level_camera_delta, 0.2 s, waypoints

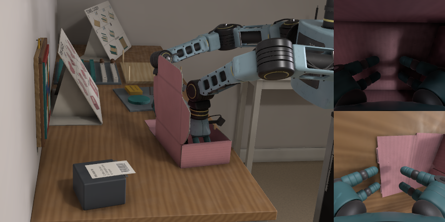R 29 651 1717, 11 95 -30, 31 -32 -89, 39, tips 19 -28 112, 19 27 112, -19 27 112, -19 -27 112. L 127 665 1436, 0 100 0, 33 0 -94, 35, tips 19 25 110, 19 -25 110, -19 -25 110, -19 25 110. Base. Camera 661, 2 34 94, 100 -6 0

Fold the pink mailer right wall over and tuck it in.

R501507495499500499501t500500500i500500500m500500500r500500500 L501509499500500500505t500503503i500494503m500495503r500503503 B500500500
